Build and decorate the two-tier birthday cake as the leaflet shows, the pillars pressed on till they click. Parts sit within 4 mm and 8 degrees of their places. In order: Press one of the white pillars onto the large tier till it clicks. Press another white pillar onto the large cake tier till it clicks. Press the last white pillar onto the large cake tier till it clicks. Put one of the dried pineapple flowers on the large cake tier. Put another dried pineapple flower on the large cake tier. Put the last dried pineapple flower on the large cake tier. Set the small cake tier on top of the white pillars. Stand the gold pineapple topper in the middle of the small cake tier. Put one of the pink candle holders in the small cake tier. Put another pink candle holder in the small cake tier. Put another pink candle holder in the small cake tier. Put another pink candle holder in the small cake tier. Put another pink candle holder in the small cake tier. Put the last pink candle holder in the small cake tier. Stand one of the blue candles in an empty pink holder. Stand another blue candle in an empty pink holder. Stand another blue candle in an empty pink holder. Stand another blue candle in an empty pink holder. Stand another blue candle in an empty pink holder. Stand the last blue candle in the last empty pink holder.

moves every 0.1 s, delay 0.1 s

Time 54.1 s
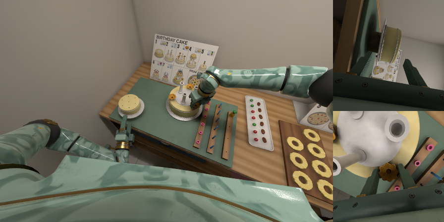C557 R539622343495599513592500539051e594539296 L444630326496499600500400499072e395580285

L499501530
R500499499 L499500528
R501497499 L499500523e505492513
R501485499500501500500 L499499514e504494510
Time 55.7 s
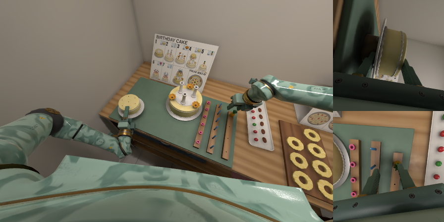C557 R592622336502597526599500489042e624537267 L443630340496500600500400500055e397575293

L500501500500500500497
hold
L500500500500500500497
R500500500 L500500500
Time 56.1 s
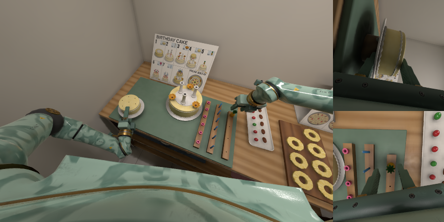C557 R594623336503596526599501487042e625537266 L443630340496500600500400500052e398575293

hold
L500499500500500500497
hold
L500499500
hold
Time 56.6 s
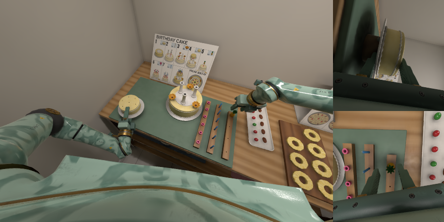C557 R594623336503597526599500487042e625537266 L443630340496500600500400500049e398576293

hold
hold
L500499500500500500500
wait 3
L500494500501500500500
L500489500
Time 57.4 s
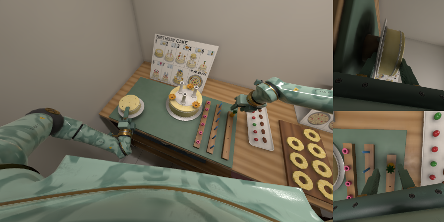C557 R594623336503597526599500487042e625537266 L443630340496500600500400500049e398575293

R500499499 L500486500502500500500
L500486499503500500500
L500490499
hold
